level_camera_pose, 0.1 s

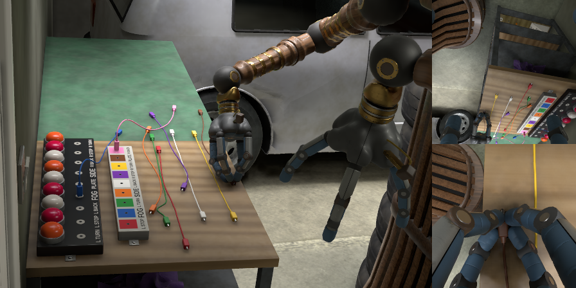R 131 861 1676, 13 81 -57, -82 42 40, 13, tips 0 -13 179, 14 0 179, 1 19 179, -22 -2 178. L 287 562 1051, -9 98 19, -35 15 -93, 195, tips 0 110 179, 110 0 179, 0 -110 179, -110 0 179. Base. Camera 885, 4 42 91, 100 -10 0
R533715669513581443418542540013t500500500i500500500m500500500r500500500 L572641513491598519465515407195t500500500i500500500m500500500r500500500 B500500500

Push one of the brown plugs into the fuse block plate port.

R533716669513581442418542539009t500505500i494500500m499501501r498502501
